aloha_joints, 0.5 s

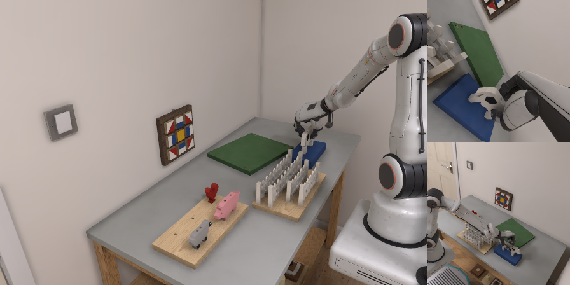R joints 47 8 124 75 17 -138, 494 -402 869, 7 -48 -88, 100 8 3, 12, tips 21 51 175, 33 84 177, 9 84 177, -14 61 80, -31 59 72. Torso joints 413. Base. Camera -3 897 1453, 57 -71 -41, -79 -61 -4
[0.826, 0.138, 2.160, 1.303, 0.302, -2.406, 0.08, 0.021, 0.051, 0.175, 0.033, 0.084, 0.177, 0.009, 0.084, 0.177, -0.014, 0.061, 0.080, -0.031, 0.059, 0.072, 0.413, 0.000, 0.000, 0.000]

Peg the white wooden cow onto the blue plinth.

[0.825, 0.145, 2.162, 1.337, 0.301, -2.439, 0.00, 0.022, 0.051, 0.175, 0.033, 0.083, 0.177, 0.009, 0.083, 0.176, -0.014, 0.062, 0.079, -0.031, 0.059, 0.073, 0.413, 0.000, 0.000, 0.000]
